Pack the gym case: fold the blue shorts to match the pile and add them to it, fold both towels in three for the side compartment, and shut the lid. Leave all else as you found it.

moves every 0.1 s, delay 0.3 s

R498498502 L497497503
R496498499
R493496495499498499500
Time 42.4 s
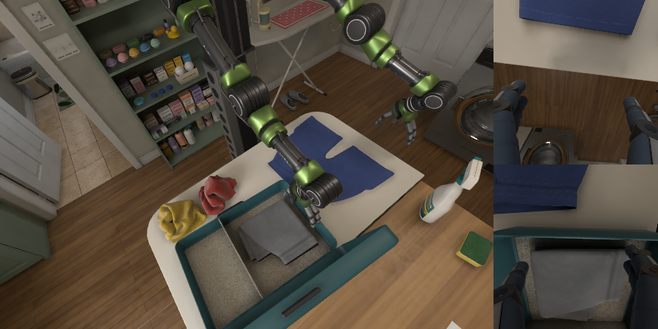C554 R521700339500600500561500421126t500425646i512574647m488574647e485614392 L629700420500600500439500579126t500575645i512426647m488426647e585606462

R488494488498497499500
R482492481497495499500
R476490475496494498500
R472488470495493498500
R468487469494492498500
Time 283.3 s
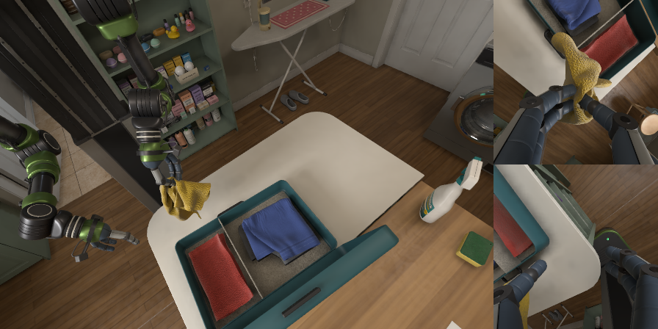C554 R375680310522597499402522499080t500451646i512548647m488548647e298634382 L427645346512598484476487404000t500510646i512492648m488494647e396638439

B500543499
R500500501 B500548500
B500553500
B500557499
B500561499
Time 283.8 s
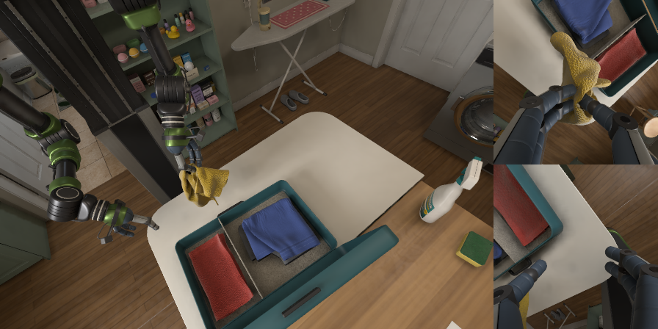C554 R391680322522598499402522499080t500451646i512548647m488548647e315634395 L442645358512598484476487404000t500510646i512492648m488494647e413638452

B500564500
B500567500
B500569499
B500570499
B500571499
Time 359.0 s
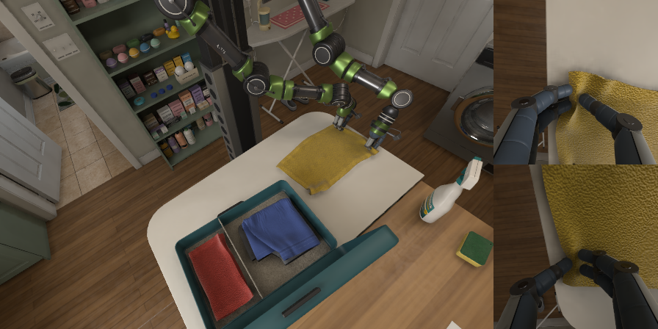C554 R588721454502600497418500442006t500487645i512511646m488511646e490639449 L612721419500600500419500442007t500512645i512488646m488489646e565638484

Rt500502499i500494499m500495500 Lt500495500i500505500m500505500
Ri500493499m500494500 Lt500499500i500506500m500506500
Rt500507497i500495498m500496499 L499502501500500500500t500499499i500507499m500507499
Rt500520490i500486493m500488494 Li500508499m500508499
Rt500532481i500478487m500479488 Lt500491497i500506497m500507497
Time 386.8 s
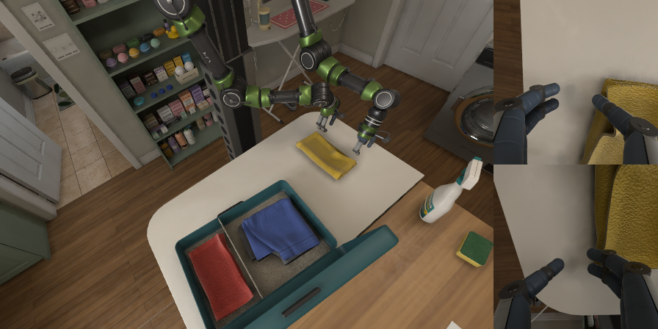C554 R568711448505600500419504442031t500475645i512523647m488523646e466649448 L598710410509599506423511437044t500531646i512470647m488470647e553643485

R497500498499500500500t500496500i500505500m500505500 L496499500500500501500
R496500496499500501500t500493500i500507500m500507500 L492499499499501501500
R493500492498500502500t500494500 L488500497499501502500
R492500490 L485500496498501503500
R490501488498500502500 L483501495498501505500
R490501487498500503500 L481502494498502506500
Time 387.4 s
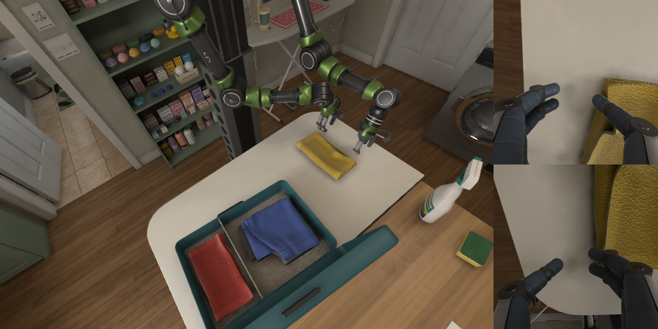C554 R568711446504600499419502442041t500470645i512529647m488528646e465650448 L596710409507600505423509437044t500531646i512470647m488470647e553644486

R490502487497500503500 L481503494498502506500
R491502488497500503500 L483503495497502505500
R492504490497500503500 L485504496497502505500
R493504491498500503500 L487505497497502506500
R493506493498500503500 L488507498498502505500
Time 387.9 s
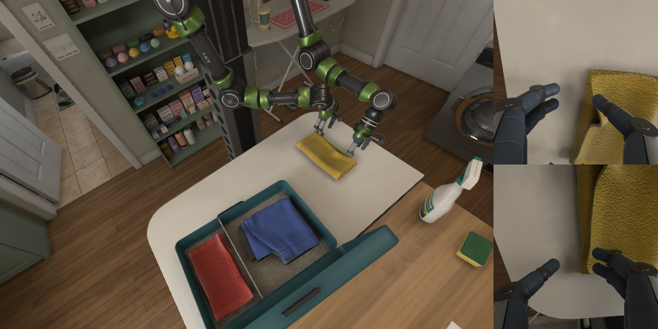C554 R564711441500600496419497442044t500469645i512530647m488530646e464650447 L589711407500600503421502439044t500531646i512470647m488470647e552644485

R494509493498500503500 L490509499498502505500
R495512495498500502500 L492511499498502503500
R497513496498500502500 L493512499497501503500
R498511498 L495511500
R498508499499500501500 L497508500498500502500
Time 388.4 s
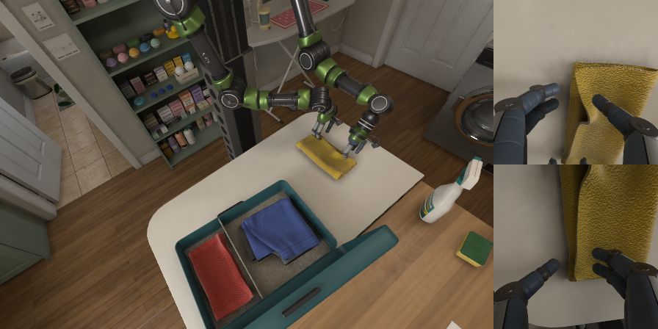C554 R561715437495600492419491442044t500469645i512530647m488530646e465650447 L584715406492600499419493442044t500531646i512470647m488470647e552644485

R498505500 L498505501
R498502500 L499501500
hold
hold
hold
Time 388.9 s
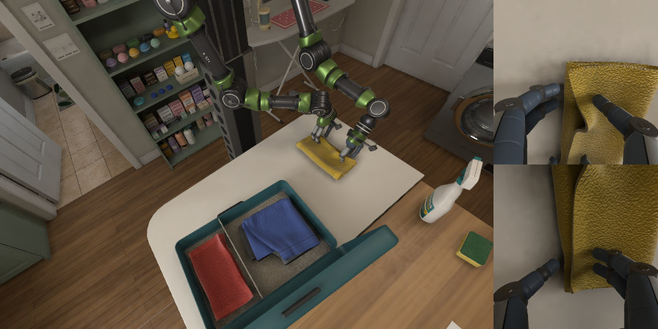C554 R560719436493599491419489442044t500469645i512530647m488530646e465650447 L582719406489599497419489442044t500531646i512470647m488470647e552643485

hold
R499500500 L499500501
R499502500 L499502501
R499503500 L498503500
R499503500 L498503500
R499502500 L498502500
R498502500
L499501500
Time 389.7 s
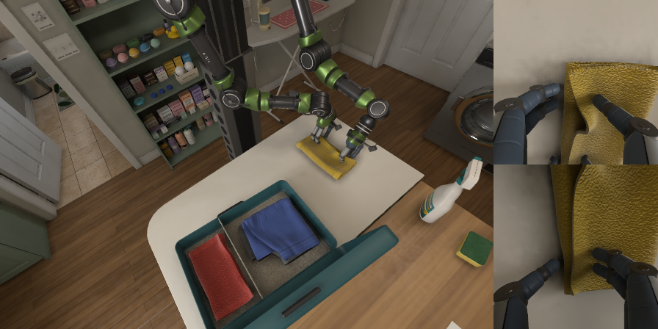C554 R560720436493599491419489442044t500469645i512530646m488530646e466649447 L582720405489599497419489442044t500531646i512470647m488470647e552643484

hold
Rm500501501
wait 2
Rt500505500i500495500m500495500 Lt500495500i500505500m500505500
R498501499 L498500500
R497501499m500495500 L497500499i500505500m500505500
R497501499t500505500i500495500m500495500 L497500499t500495500i500505500m500505500
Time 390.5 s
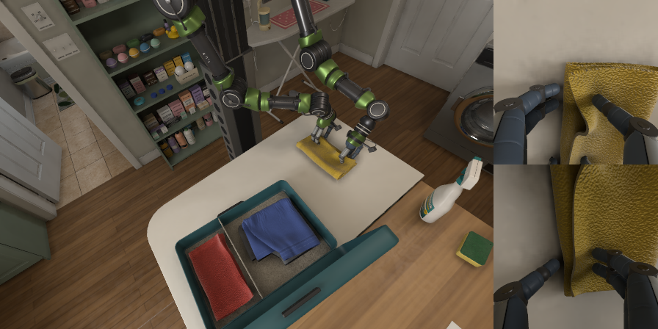C554 R560720436493599491419489442041t500471645i512529646m488528647e466649447 L582720405489599496419489442041t500530645i512472647m488471647e553643484

R497501499t500505500i500495500m500495500 L497500499t500495500i500505500m500505500
R497501498m500495500 L497501499t500495500i500505500m500505500
R497501499t500505500i500495500m500495500 L497501499t500495500i500505500m500505500
Rt500505500i500495500m500495500 Lt500495500i500505500m500505500
R499502500t500505500m500495500 Lt500495500i500505500m500505500
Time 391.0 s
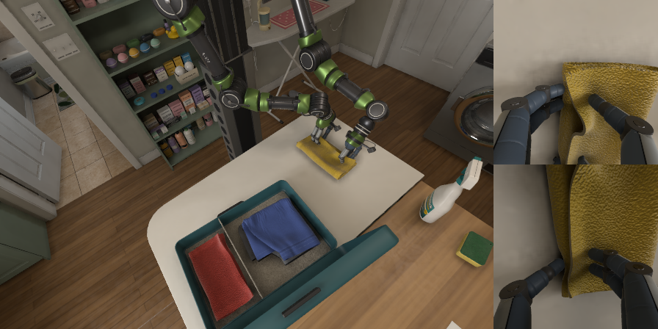C554 R559720435493599491419489442029t500477645i512524646m488524647e465650447 L581720405489599496419489442030t500525646i512478647m488478647e552643484

Rt500505500i500495500m500495500 L499502501t500494500i500506500m500505500
Rt500505500i500495500m500495500 Lt500499500i500506500m500505500
Rt500505500i500495500m500495500 Li500506500m500505500
R499502501t500506500i500494500m500494500 Li500507499m500506500
R499501501t500506499i500493499m500498499 Li500507499
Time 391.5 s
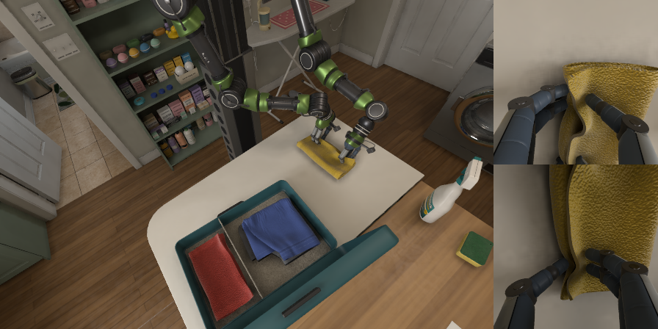C554 R559720435493599491419489442021t500483646i512520647m488520647e465650447 L581720404489599496419489442020t500521646i512484647m488484647e552643484

Rt500502499i500493499 Li500507499m500506499
Rt500508497i500493498m500492498 Li500507499m500506499
Rt500520490i500484494m500482494 Li500507499m500506499
Rt500531482i500476488m500473489 Li500507499m500505500
Rt500529481i500475487m500474487 L499501500i500507499m500505500
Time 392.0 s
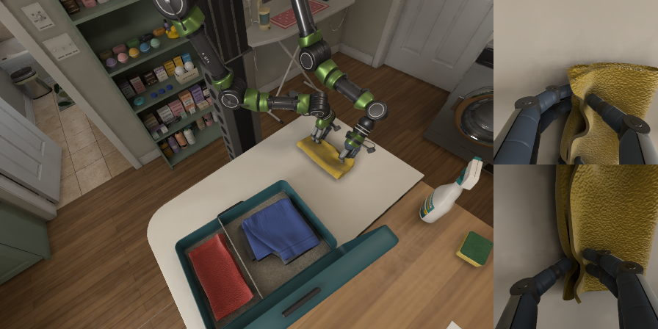C554 R559720435493599491419489442016t500486646i512517647m488520647e465650447 L581720405489599496419489442016t500523646i512490647m488490647e552643484

Rt500525484i500477489m500477489 Li500507499m500506500
Li500508498m500507499
Lt500497499i500504498m500503499
R498500500i500478489 L498500500t500483494i500514493m500513494
R497497499 L497497499501500499500t500470486i500523487m500521487
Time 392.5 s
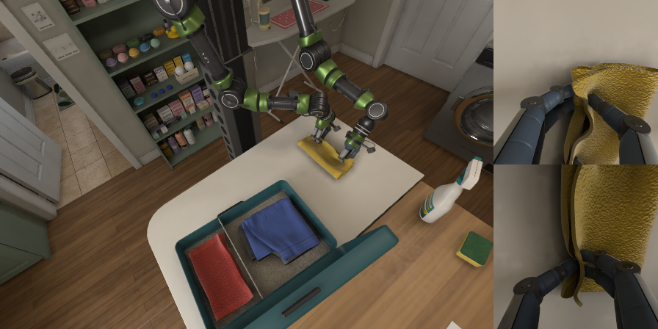C554 R559720435493599491419489442000t500495642i512512645m488512645e465650447 L581720405489599496419489442013t500524646i512494648m488494648e552643484

R494492498501500499500 L495491497t500463480i500528483m500527483
R492486497 L493485495501501498500t500466482
R490481495501500498500 L490480493501501498500t500468483i500524486
R487478493501500499500 L488476491501500498500m500524486
R486476490501501499500 L486474489501500498500
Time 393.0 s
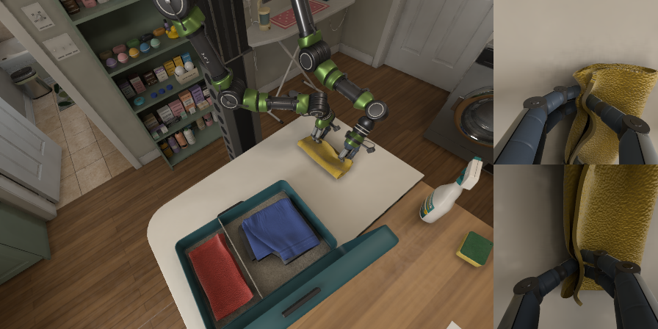C554 R558717434494599491419490442000t500495642i512512645m488512645e463650447 L580717404490599498419491443004t500519644i512499645m488497646e551643484

R485475489501501499500 L485474488501500498500
R485475488501501499500 L485474487
R485475488501500499500 L485474487501500499500
R486475489501500499500 L486474487501501499500m500524485
R489474490501500498500 L488474488501501498500
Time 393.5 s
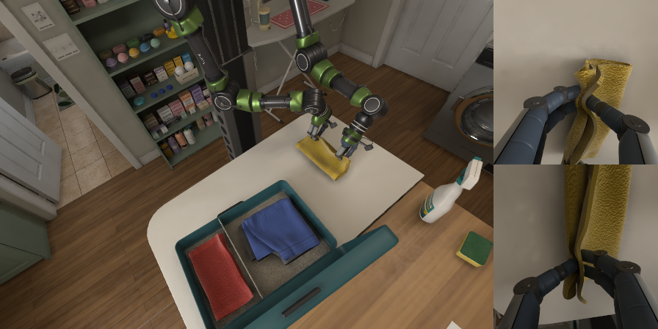C554 R552706429496600493418493443000t500495642i512512645m488512645e456652447 L574706399493600499418494443004t500519644i512499646m488497646e548644484

R491474490501501498500 L490473488
R493474489501501498500 L493473487501501498500
R496474488502501499500 L495472486
R499473486502501499500 L498472484501501498500
R502473485502501498500 L500472483501501498500
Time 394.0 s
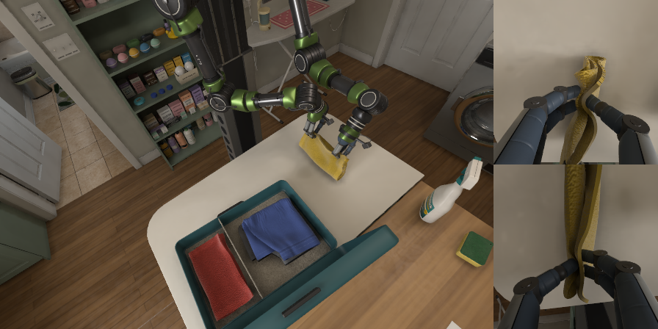C554 R548695424499600495418497443000t500495642i512512645m488512644e453652447 L569695394496600501417497444004t500519644i512499646m488497646e547643481

R503473485501501498500 L502472483502501498500
R505473487501501498500 L504473485
R507474488 L506473486501501499500i500524485
R508475488500502500500 L507474486500502499500
R510475487 L508475485
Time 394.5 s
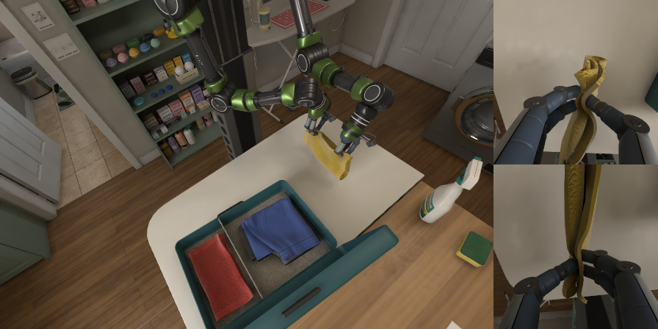C554 R549684418502600497417500444000t500495642i512512645m488512644e456651444 L570685387498600503417500445004t500519644i512499646m488497646e548639473

R511476487500502500500 L509475485500502500500
R512476486 L511476484
R512477486 L511477484
R511480487500501500500 L510479485500501500500
R509483489 L508482488
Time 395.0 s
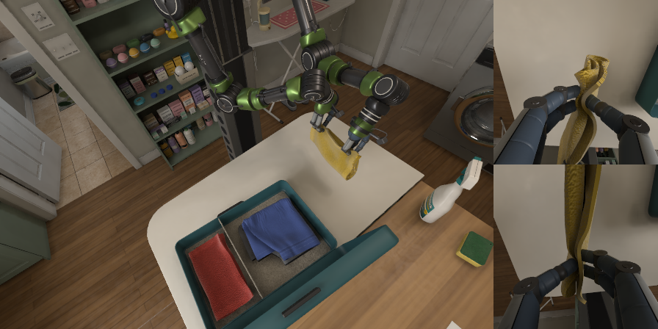C554 R554673411502600497415500447000t500495642i512512645m488512644e464649439 L574673380499600504415501447004t500519644i512499646m488497646e552632465

R507487492500501500500 L506486491499501500500
R504491496 L504491494
R502496499
hold
R499500501
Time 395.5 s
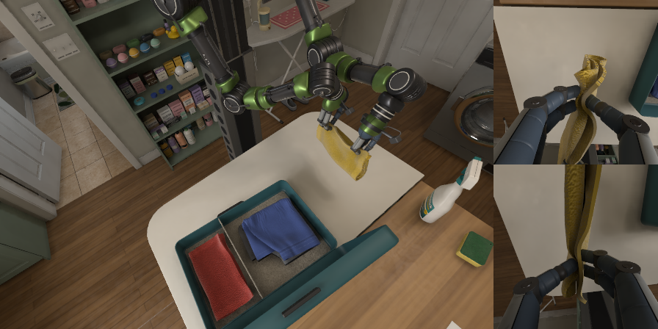C554 R557667407502600497415500447000t500495642i512512645m488512644e471646435 L577667375499600503415500448004t500519644i512499646m488497646e556626459

hold
hold
hold
hold
hold
